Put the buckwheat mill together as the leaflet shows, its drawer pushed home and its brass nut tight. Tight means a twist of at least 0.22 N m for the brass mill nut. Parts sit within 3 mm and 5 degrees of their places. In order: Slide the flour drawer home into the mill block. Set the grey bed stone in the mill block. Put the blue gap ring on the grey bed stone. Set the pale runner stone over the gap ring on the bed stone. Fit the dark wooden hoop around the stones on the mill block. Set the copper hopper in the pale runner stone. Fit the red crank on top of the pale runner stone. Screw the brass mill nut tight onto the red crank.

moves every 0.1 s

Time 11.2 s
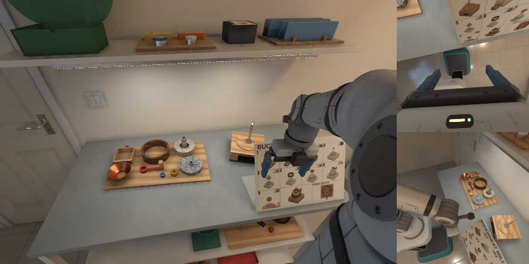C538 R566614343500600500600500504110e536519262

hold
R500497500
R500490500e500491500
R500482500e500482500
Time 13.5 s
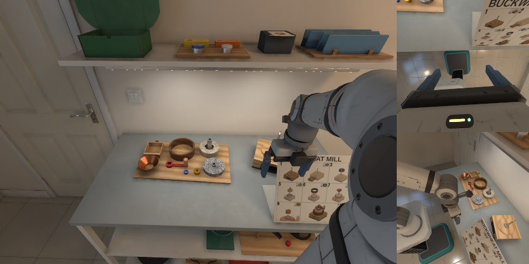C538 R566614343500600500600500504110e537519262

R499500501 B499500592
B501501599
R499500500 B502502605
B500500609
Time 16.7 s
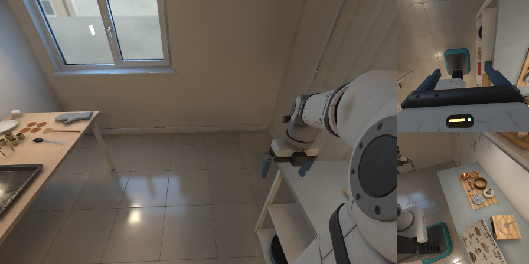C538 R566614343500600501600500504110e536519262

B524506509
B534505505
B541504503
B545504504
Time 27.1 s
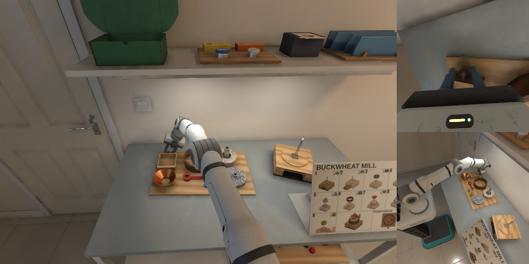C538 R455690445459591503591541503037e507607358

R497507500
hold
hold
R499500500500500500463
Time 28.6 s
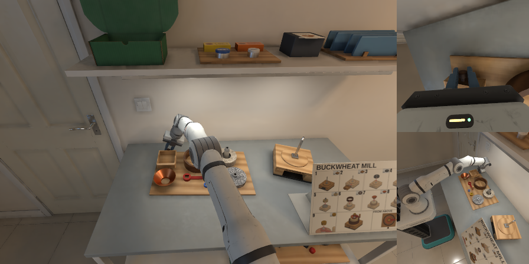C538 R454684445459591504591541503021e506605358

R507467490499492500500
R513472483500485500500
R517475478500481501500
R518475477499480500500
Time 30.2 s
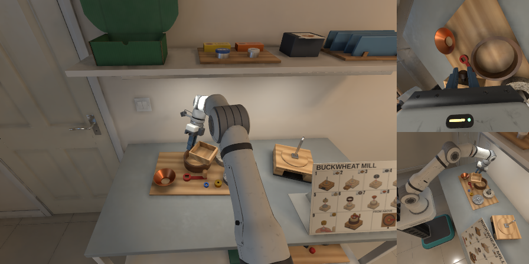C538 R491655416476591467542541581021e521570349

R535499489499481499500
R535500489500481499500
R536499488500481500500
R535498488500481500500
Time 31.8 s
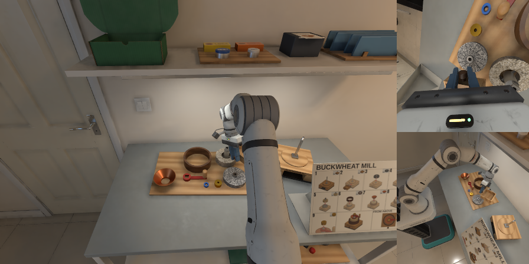C538 R547663404520591464445541573021e536561345

R526520504501481500500
R525522505501481499500
R524524506501481499500
R523525507500481500500
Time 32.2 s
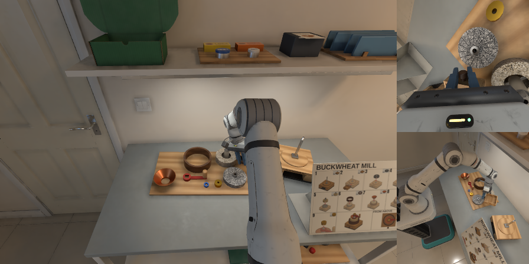C538 R557673406529591471427541555021e539564347

R523525508500481500500
R523525508500481500500
R523525508501481500500
R522524508501482500500
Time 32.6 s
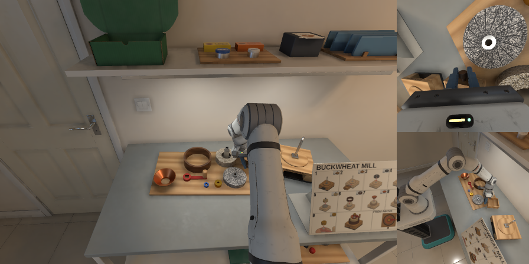C538 R567684410536591480415540533021e542569350

R514515505501489500500
hold
hold
hold
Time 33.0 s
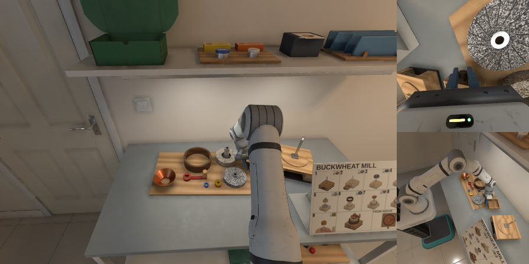C538 R569686410537591483413540527021e543571351

hold
hold
R508489483
R516479465
R520472455
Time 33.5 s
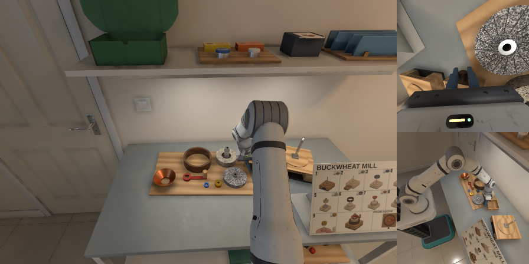C538 R573683404537591483413540527021e545564346

R518473456500500499500
R518474458
R519475457
R522476456500500500500
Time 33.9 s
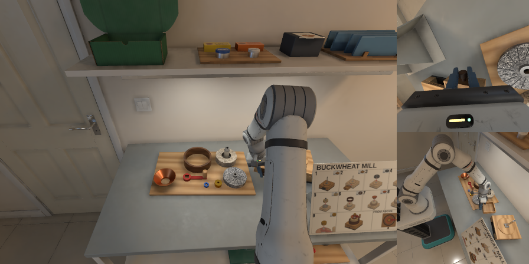C538 R581672386538591484413541527021e549549333

R525482458
R531497465
R536514473
R536529484
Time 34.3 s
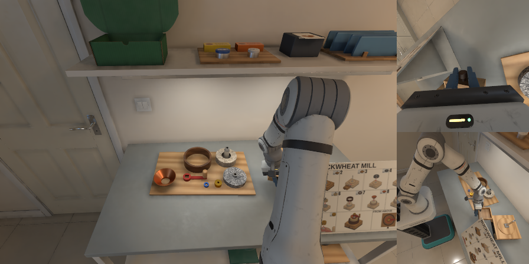C538 R593670371537591484413540527021e555543326

R534537494
R533540499
R532538500
R526526499
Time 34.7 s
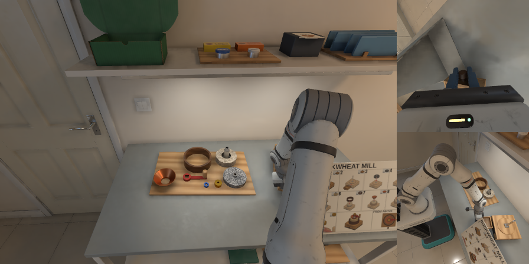C538 R607686369537591483413541527021e566553333

R518513498
R514504498
R513502498
R509502499
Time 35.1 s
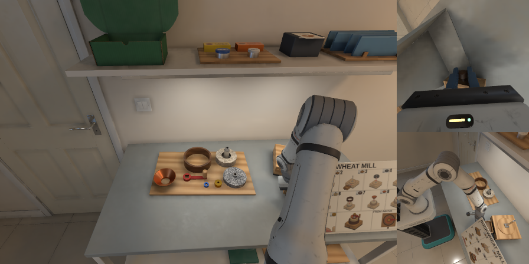C538 R614690368537591484413541527021e571557334

hold
R501499503
R502499507
R503499510
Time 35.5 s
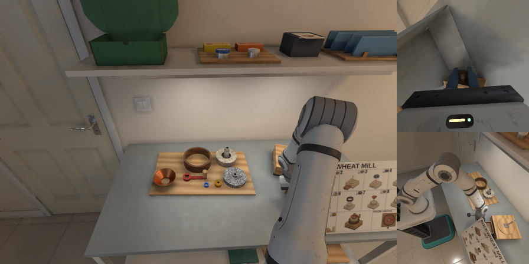C538 R615690369538591483413541527021e572558334

R503499510
R501499506
hold
hold
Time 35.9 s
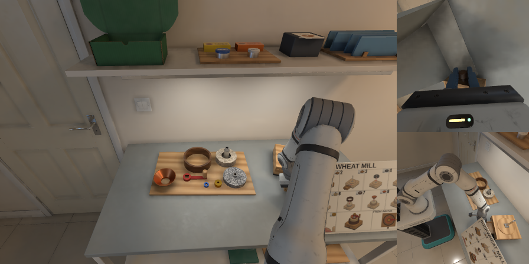C538 R616690372538591484413541527021e572559335

hold
R504500511
R507500522
R509501529
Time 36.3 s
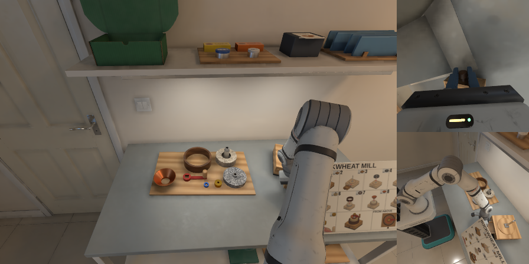C538 R618690378537591484413541527021e572561337

R509501529
R510500531
R510500532
R509500529
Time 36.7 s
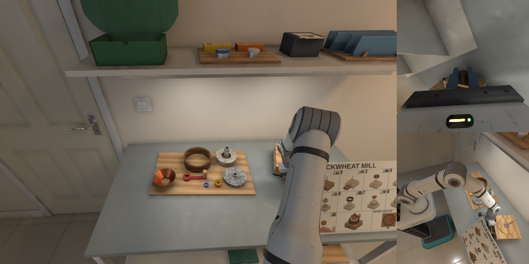C538 R622690391537591483413540527021e573568341

R507500522
R505500516
R504500510
R502500505
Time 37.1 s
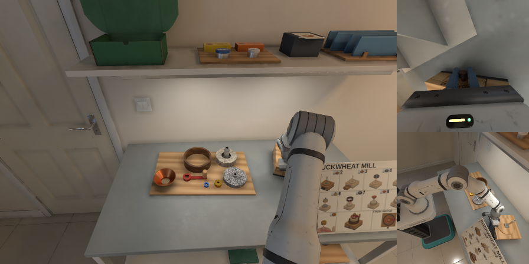C538 R623690397537591483413541527021e574573344

R502500504
hold
hold
R502500502501499500513
R502500500
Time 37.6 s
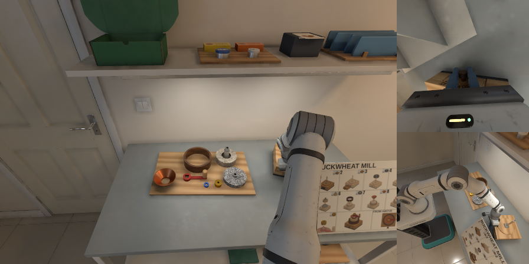C538 R623690396537591483413540527021e574573344

R501500500
hold
R500500499
R500500499
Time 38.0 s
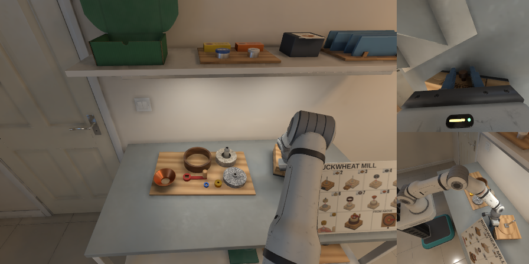C538 R623690396537591484413541527034e574573344

hold
hold
R495490499
R490479499
R484468499
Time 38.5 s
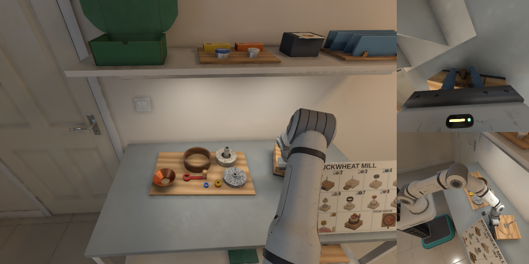C538 R621687396537591484413541527034e572569342

R479464500501501500503
R468471502505505501500
R459482503509509502506
R453491503512511503500
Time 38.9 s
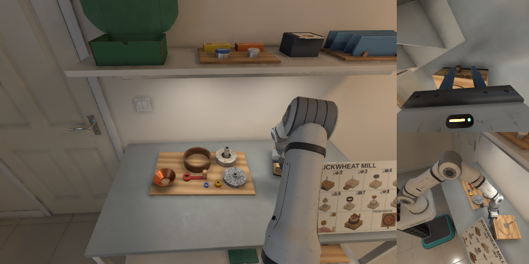C538 R609675397535593488414537535040e565558338

R452494503513512502500
R452494503513512502500
R452493504513512501505
R452493505514512501500
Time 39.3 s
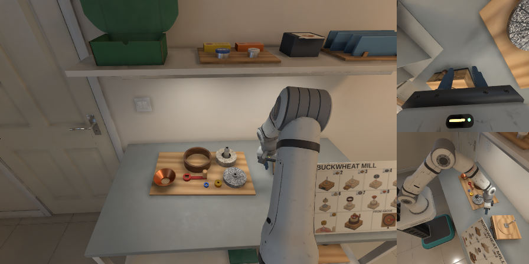C538 R589672398532595500421527556045e555550334

R452494504514512500500
R453494504513512500500
R453493504513512499505
R453493504514512498500
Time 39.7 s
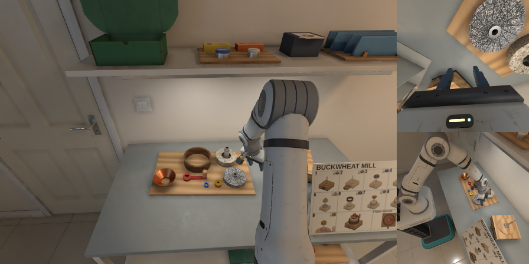C538 R569669400534593513433515573050e543545330

R453493503514512498500
R454492504513512497500
R457493504512511497500
R472496502508507498500
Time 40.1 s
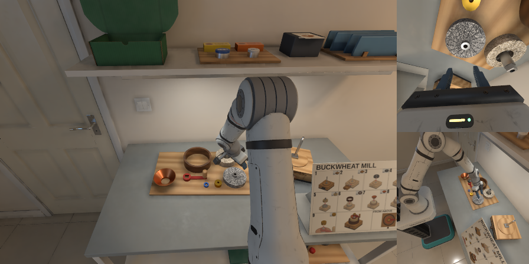C538 R550666401541588524446502584050e531543328

R490498500503503500503
R501500500
hold
hold
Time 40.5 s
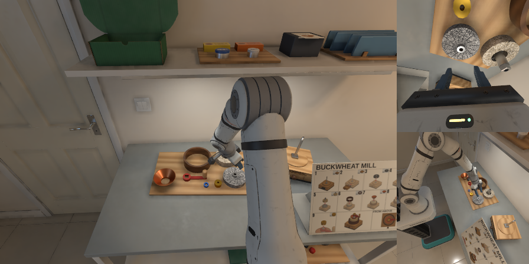C538 R547666401542587525449500586053e530543328

hold
hold
R500518499500501499500
R500535498
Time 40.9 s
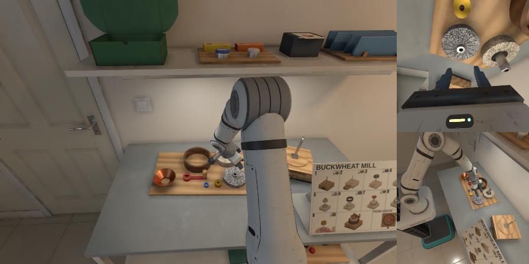C538 R547668402542587525449500586053e529544330

R500543498500501500500
R500538499
R500529499
R500519500
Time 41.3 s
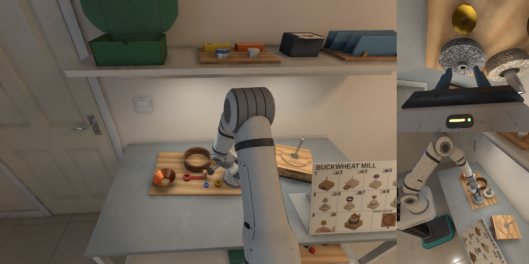C538 R547684401543587524450500587053e528553339

R500509500
hold
hold
R500500500500500500460
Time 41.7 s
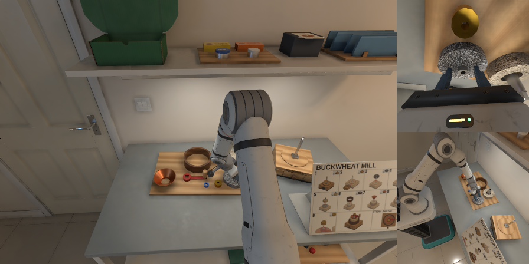C538 R547687401543587525450500587053e528555340

R500500500500500500460
R500500500500500500460
R500500500500500500460
R500500500500500500465
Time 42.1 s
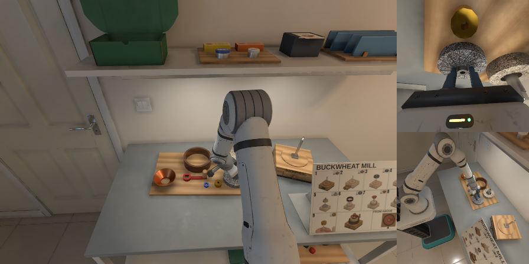C538 R547687401543587525450500587027e528555340

hold
hold
hold
R500489500
R501477501
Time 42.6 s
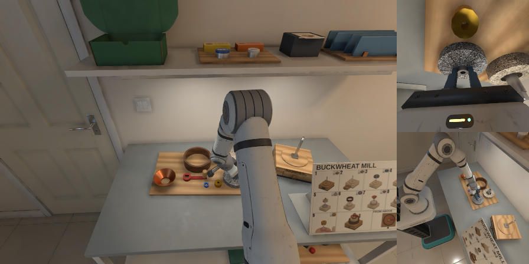C538 R547686400542587524450500587026e528554339

R509463503
R518455504501502499500
R531455507500503499500
R539460510500504500500
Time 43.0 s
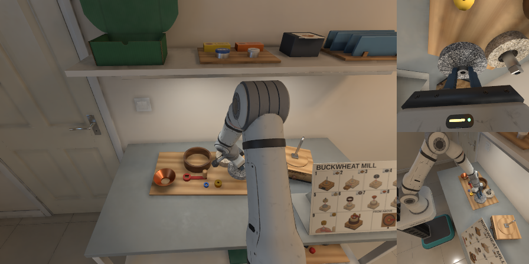C538 R554670403543587523452500587026e533546331

R544463512500504500500
R545462512501504500500
R544462511501504499500
R544462511501504499500
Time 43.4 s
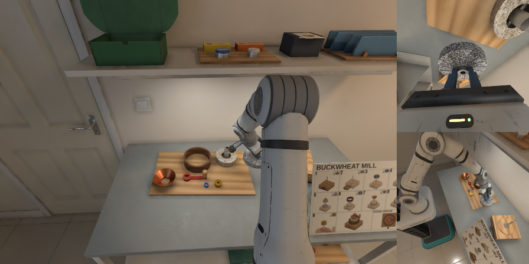C538 R573655408544587521457500590026e542541326

R544462512500504499500
R544462512500504500500
R544462512500504500500
R545463512501504499500
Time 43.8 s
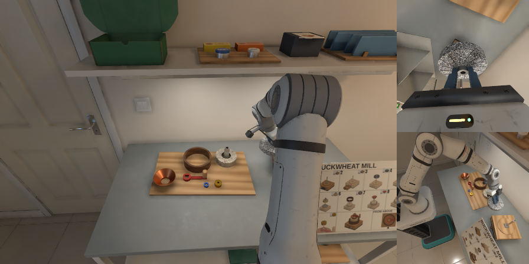C538 R591640413545588518462500593026e549541324

R546465512501504499500
R547469512500505499500
R550481513500506499500
R553494515501507499500
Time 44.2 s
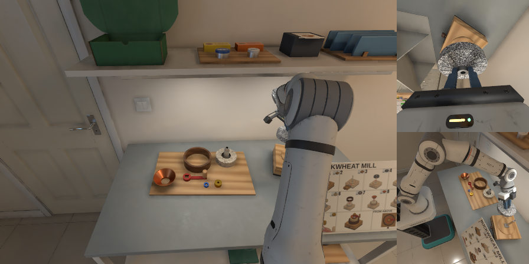C538 R612629419546587515469501595026e558545327

R554507515501507500500
R550512513501506500500
R532509507500504499500
hold
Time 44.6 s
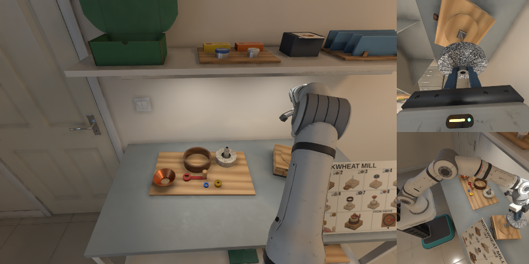C538 R631634423547588510477501597026e568556334

hold
hold
hold
hold
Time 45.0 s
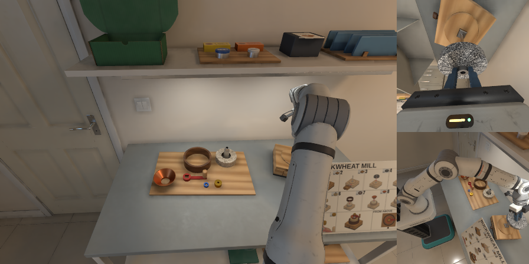C538 R631633424548587511477501597026e568556335

R498500500
R498504501501500500500
R499510501
R499513500
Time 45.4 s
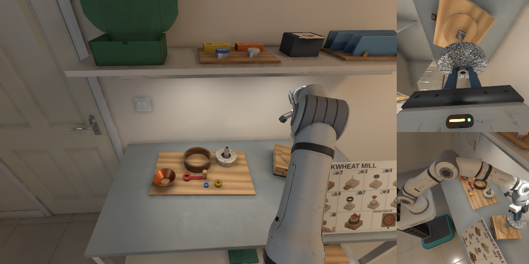C538 R631636424547587511478500597026e568557335

R499513499
R499514499
R499521499
R499529500
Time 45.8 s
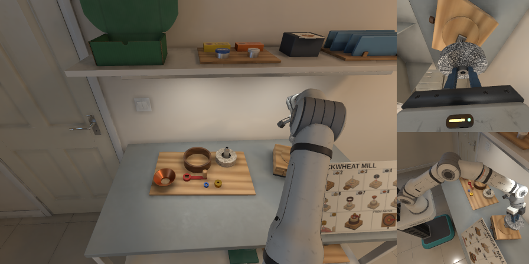C538 R631643424547587511477500597026e569559337

R500535500
R500533500
R500532500
R500531500
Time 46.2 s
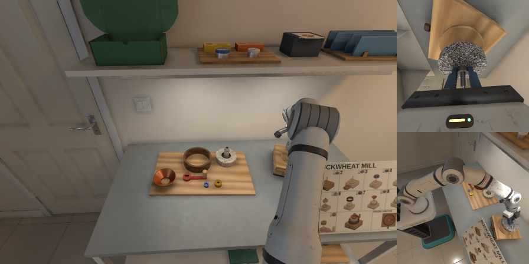C538 R631658424547587511478500597026e571565341

R499528500
R499521500
R500514500
R500509500
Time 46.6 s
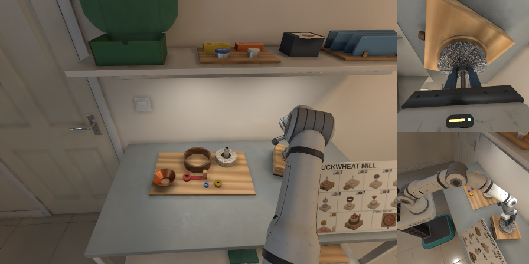C538 R631669424547587511478500597026e572570343

R500504500
hold
hold
R500502500500500500516
R500500500
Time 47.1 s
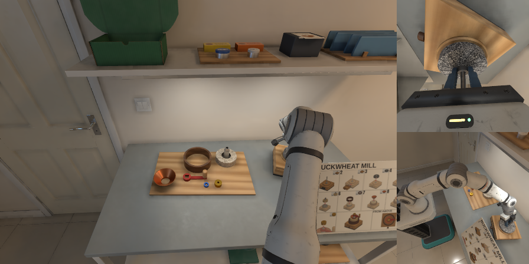C538 R631669424548587511478500597026e572571344

hold
hold
hold
hold
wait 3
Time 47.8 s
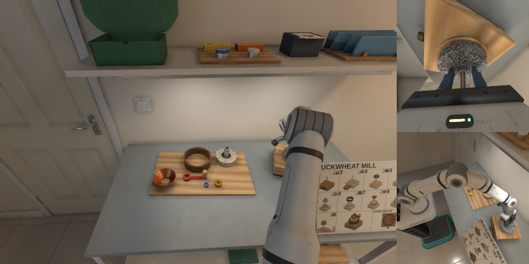C538 R631669424548587511478500597042e572571344

R494488498
R486478496500501500500
R474474493500505500500
R464480489500509500500
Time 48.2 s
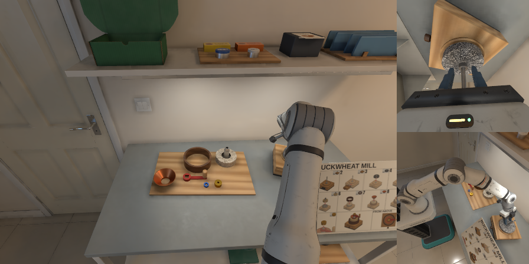C538 R625663423548587510480500598042e568565342

R455488488500514500500
R450495485500518500500
R447500484500520500500
R447500484500520500503
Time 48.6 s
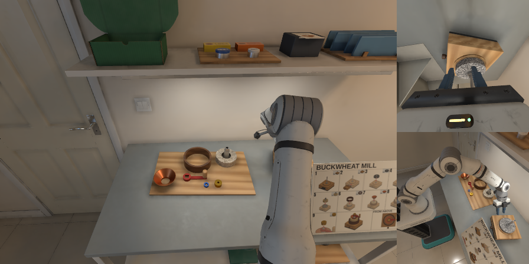C538 R605659417549587499504499600042e557559341

R447500484499520500500
R446500484499520500500
R446500484500520501500
R446500484500521501500
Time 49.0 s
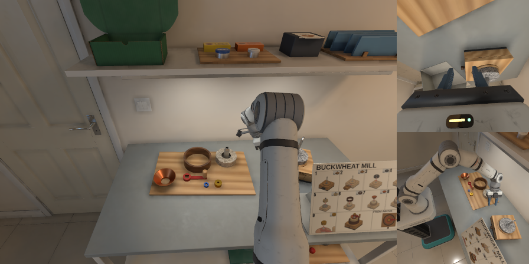C538 R583659410547587485531499595045e547557341

R446500484499521500500
R446501484499520500500
R445501484500520501500
R445501484500520501500
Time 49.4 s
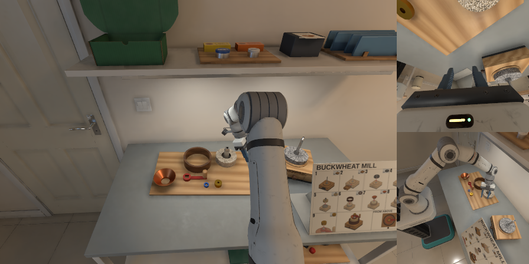C538 R560659403541587472557499582045e537557342

R446504485499520501500
R447508486499520501500
R448512486500520501500
R448515486500520500500
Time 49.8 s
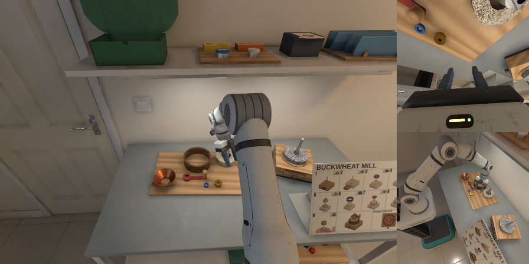C538 R538662397531587462578500562045e529559343

R449520486500520500500
R450524487500520501500
R451525488500520501500
R454524489500519501500
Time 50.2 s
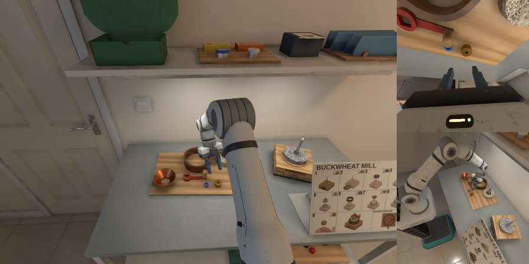C538 R517671392519587455593499538045e521564345

R470515493500512501500
R489506497500505501500
hold
hold
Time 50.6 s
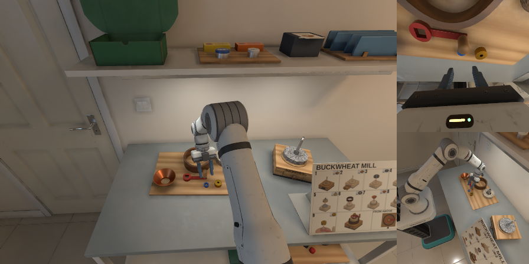C538 R509675390514587453596500527045e518566346

R500516500
R500531499
R500537499
R500532500
